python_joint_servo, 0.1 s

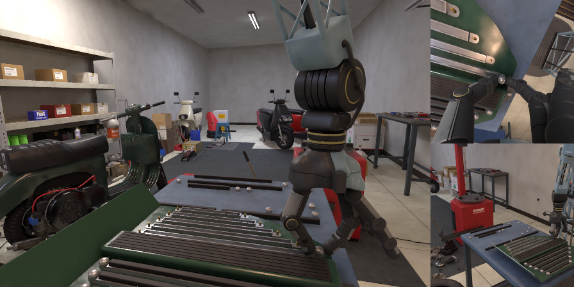R joints -24 83 -11 124 156 28 36, 399 54 876, 0 0 -100, -99 -12 0, 13, tips 0 -20 176, 30 116 165, 0 16 178, -30 110 168. Torso joints 917. Camera 524 501 1142, 14 -97 -18, -99 -13 -2
arm.servo_j([-0.415, 1.447, -0.194, 2.158, 2.729, 0.496, 0.635])
arm.gripper.move(0.013)
arm.move_thumb(0.000, -0.020, 0.176)
arm.move_index(0.030, 0.116, 0.165)
arm.move_middle(0.000, 0.016, 0.178)
arm.move_ring(-0.030, 0.110, 0.168)
torso.move(0.917)

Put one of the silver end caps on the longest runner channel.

arm.gripper.move(0.000)
arm.move_thumb(0.000, -0.018, 0.175)
arm.move_index(0.030, 0.117, 0.163)
arm.move_middle(0.000, 0.012, 0.176)
